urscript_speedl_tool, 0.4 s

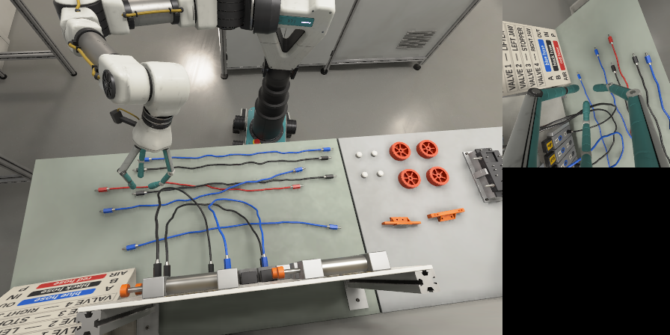R -239 676 228, -35 86 -38, 61 51 61, 34, tips 0 -23 199, 20 11 200, -20 12 199. Base. Camera 904, 6 93 37, 100 -6 0

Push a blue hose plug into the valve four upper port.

speedl(in_tool([0.080, -0.053, 0.146, -0.33, 0.21, 0.55]), a=5)
rq_move(205)
set_thumb([0.000, 0.000, 0.000])
set_index([0.000, 0.000, 0.000])
set_middle([0.000, 0.000, 0.000])
set_base([0.000, 0.000, 0.000])
